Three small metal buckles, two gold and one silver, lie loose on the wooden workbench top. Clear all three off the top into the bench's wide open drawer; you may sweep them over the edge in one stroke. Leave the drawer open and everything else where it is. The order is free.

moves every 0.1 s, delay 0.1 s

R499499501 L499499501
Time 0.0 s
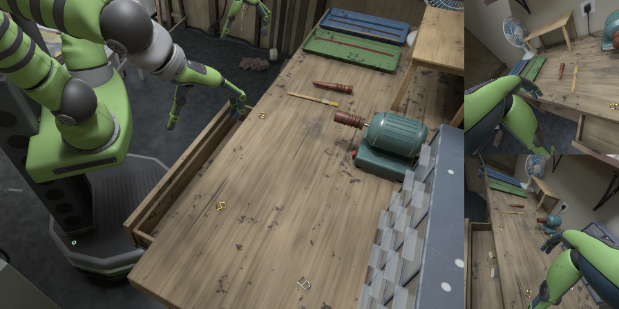C547 R485614382500600500595500530118t515472641i523610644m506610644e371544396 L509625498500600500405500470118t515527641i523390644m506390644e403547539

R499504499500502501500
R499512497500505504500
R499523493499510507500
R500532490499514510500
R501540488499517511500
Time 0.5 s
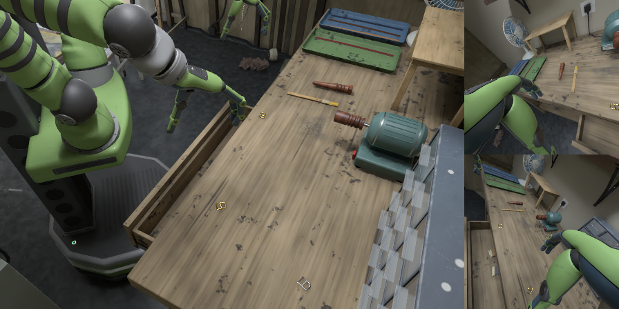C547 R484619380495600500597505523118t515472641i523610644m506610644e375543397 L509625498500600500405500470118t515527641i523390644m506390644e403547539

R502545487499518512500
R502547487499519513500
R503548486499519514500
R504549487499520514500
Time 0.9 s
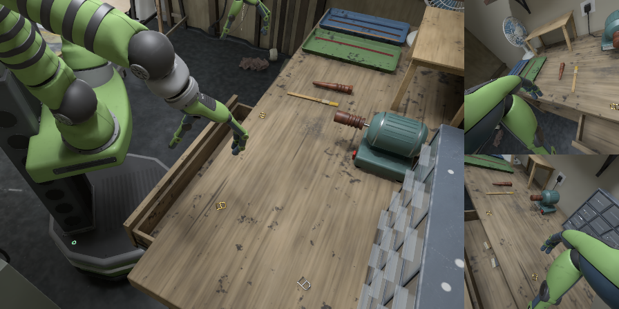C547 R485633376481598502598519503118t515472641i523610644m506610644e387541398 L509625498500600500405500470118t515527641i523390644m506390644e403547539

R506550487498520514500
R506548489498519513500
R506544490498517511500
R504539491499512508500
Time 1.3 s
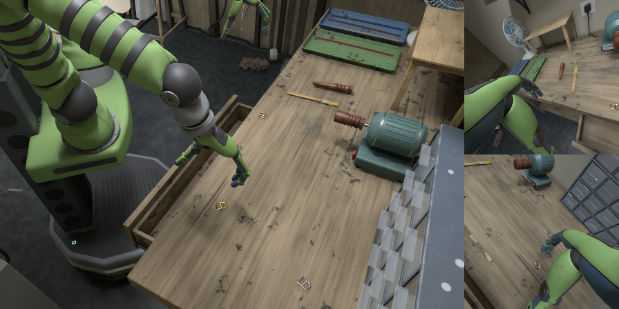C547 R486650372466594507592535481118t515472641i523610644m506610644e403542393 L509625498500600500405500470118t515527641i523390644m506390644e403547539

R502534491
R500528493500503502500
R498522495
R499514498
